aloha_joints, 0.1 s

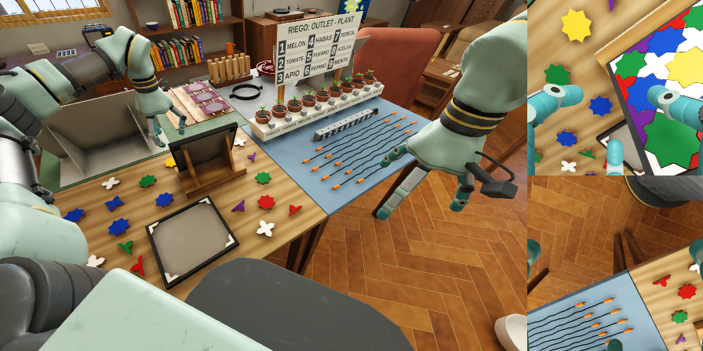R joints 102 33 -80 111 -120 127 125, 434 -128 287, 0 0 -100, 0 100 0, 142, tips 0 -82 147, 71 41 147, -71 41 147. L joints 103 70 -98 82 -125 116 -67, 474 522 208, 0 0 -100, 76 -65 0, 68, tips 0 42 146, 36 -21 146, -36 -21 147. Torso joints 366. Base. Head 23 47. Camera 99 33 600, 62 26 -74, 39 -92 0
[1.804, 1.217, -1.715, 1.434, -2.185, 2.026, -1.165, 0.48, 0.000, 0.042, 0.146, 0.036, -0.021, 0.146, -0.036, -0.021, 0.147, 1.776, 0.578, -1.393, 1.935, -2.089, 2.216, 2.186, 1.00, 0.000, -0.082, 0.147, 0.071, 0.041, 0.147, -0.071, 0.041, 0.147, 0.366, 0.000, 0.000, 0.000, 0.399, 0.823]

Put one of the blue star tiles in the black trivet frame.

[1.662, 1.390, -1.674, 1.591, -2.165, 1.887, -0.775, 0.48, 0.000, 0.042, 0.146, 0.036, -0.021, 0.146, -0.037, -0.021, 0.147, 1.776, 0.578, -1.393, 1.936, -2.089, 2.217, 2.186, 1.00, 0.000, -0.082, 0.147, 0.071, 0.041, 0.147, -0.071, 0.041, 0.147, 0.366, 0.000, 0.000, 0.000, 0.399, 0.823]
